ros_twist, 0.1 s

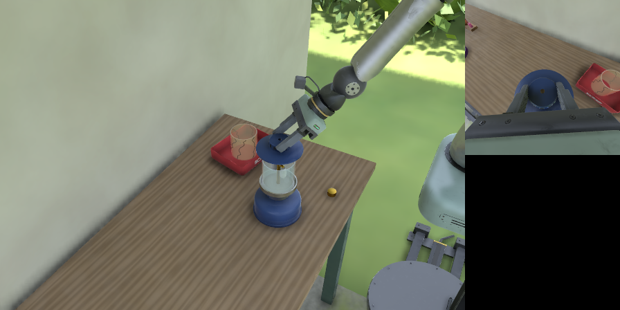R 490 294 264, 58 42 -70, 59 -81 0, 51. Base. Camera 117 1059 940, 43 -63 -65, -85 -53 -5

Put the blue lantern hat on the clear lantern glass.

twist: {linear: {x: 0.001, y: 0.001, z: -0.066}, angular: {x: 0.00, y: 0.00, z: 0.00}}
gripper: {position: 0.041}
cmd_vel: {linear: {x: 0.000, y: 0.000}, angular: {z: 0.00}}
